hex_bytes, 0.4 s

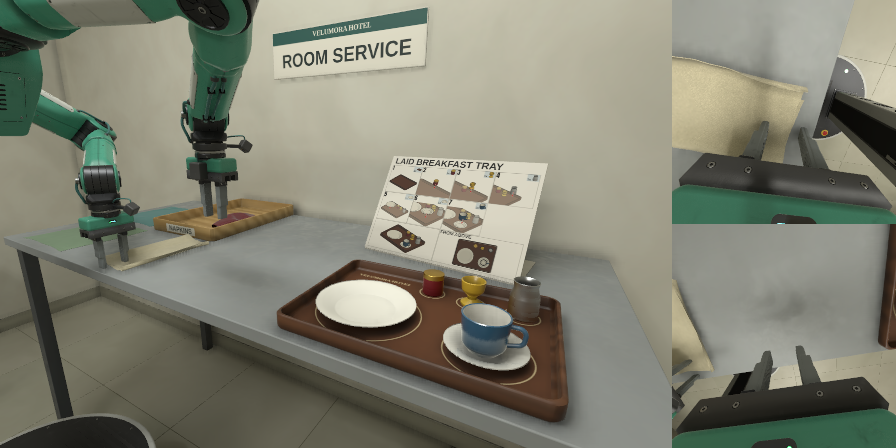R -272 174 769, -1 100 1, 86 1 -51, 35. L -576 321 855, 0 100 -1, -51 -1 -86, 44. Base. Camera 335, 0 25 97, 100 0 0

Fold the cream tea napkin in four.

800800800800800800AF27FF7EA80E7EE80B800A83800800800
